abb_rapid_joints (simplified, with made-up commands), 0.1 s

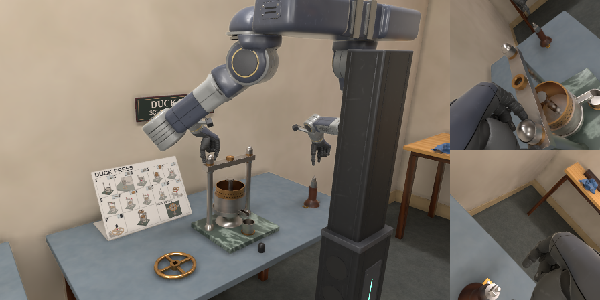R joints 78 33 -67 67 -3 -65 68, 428 -561 230, 0 0 -100, 23 -97 0, 31, tips 15 15 124, 15 79 125, 6 44 74, -10 40 66, -22 39 59. L joints 28 53 -76 72 78 -64 -50, 506 25 332, 1 1 -100, -12 99 1, 23, tips 16 -20 125, 15 -73 125, 6 -44 73, -10 -40 65, -22 -40 58. Torso joints 835. Base. Camera -518 770 740, 75 -60 -28, -62 -78 2
T_ROB_R: MoveAbsJ [77.5,33.3,-67.3,67.0,-3.1,-64.9,67.9], v10, fine, tool0;
T_ROB_R: g_MoveTo 31.2;
T_ROB_R: Set_thumb [14.6,14.8,124.0];
T_ROB_R: Set_index [15.5,78.5,125.5];
T_ROB_R: Set_middle [6.4,43.5,74.0];
T_ROB_R: Set_ring [-9.8,40.2,65.9];
T_ROB_R: Set_little [-21.5,39.4,59.3];
T_ROB_L: MoveAbsJ [28.1,53.3,-76.4,71.6,77.9,-63.8,-50.4], v10, fine, tool0;
T_ROB_L: g_MoveTo 23.4;
T_ROB_L: Set_thumb [15.7,-20.1,124.5];
T_ROB_L: Set_index [14.7,-73.4,125.1];
T_ROB_L: Set_middle [6.3,-43.6,72.8];
T_ROB_L: Set_ring [-9.8,-40.3,65.2];
T_ROB_L: Set_little [-21.9,-39.7,57.7];
Set_torso [835.4];
Set_base [0.0,0.0,0.0];

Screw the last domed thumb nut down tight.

T_ROB_R: MoveAbsJ [77.5,33.4,-67.3,67.1,-3.1,-65.0,67.9], v10, fine, tool0;
T_ROB_R: Set_thumb [14.1,14.7,124.0];
T_ROB_R: Set_index [15.6,79.2,125.5];
T_ROB_R: Set_middle [6.4,43.3,73.6];
T_ROB_R: Set_ring [-9.8,40.3,66.0];
T_ROB_R: Set_little [-21.3,39.1,58.5];
T_ROB_L: MoveAbsJ [33.2,48.6,-79.7,82.2,59.1,-57.2,-19.5], v500, fine, tool0;
T_ROB_L: g_MoveTo 23.0;
T_ROB_L: Set_thumb [15.7,-20.2,124.6];
T_ROB_L: Set_index [14.6,-72.9,125.1];
T_ROB_L: Set_middle [6.2,-43.7,74.2];
T_ROB_L: Set_ring [-9.9,-40.8,65.5];
T_ROB_L: Set_little [-21.7,-39.6,59.1];
Set_base [0.0,0.1,0.0];
